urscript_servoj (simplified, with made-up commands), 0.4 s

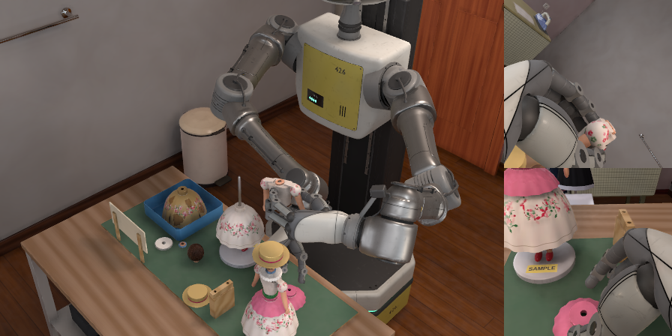R joints 97 -1 -86 64 -133 66 -47, 631 308 63, 22 50 -84, 92 -40 1, 31, tips 13 18 134, 16 84 135, 7 47 80, -11 44 72. L joints 64 57 -4 55 126 -84 34, 724 363 424, -30 -95 -7, -95 30 -1, 24, tips 15 -28 134, 26 -68 135, 7 -70 135, -11 -47 60. Torso joints 522. Base. Camera 1463 1016 1239, -56 -56 -61, -70 71 -1
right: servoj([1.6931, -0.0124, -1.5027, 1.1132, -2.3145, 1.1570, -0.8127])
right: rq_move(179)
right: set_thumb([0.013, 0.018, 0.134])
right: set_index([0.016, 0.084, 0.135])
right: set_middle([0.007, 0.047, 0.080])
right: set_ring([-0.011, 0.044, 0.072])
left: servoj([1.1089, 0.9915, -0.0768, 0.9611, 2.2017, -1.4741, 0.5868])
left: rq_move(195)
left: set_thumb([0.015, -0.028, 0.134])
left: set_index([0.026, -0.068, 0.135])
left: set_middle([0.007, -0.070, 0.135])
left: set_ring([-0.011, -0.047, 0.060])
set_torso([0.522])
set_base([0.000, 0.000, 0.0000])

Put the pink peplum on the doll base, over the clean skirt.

right: servoj([1.6662, -0.0320, -1.5237, 1.1062, -2.3596, 1.1525, -0.7448])
right: set_thumb([0.014, 0.018, 0.134])
right: set_index([0.016, 0.083, 0.135])
left: rq_move(232)
left: set_thumb([0.008, -0.046, 0.129])
left: set_index([0.025, -0.063, 0.134])
left: set_middle([0.007, -0.058, 0.130])
left: set_ring([-0.011, -0.046, 0.060])
set_base([0.000, 0.000, 0.0003])
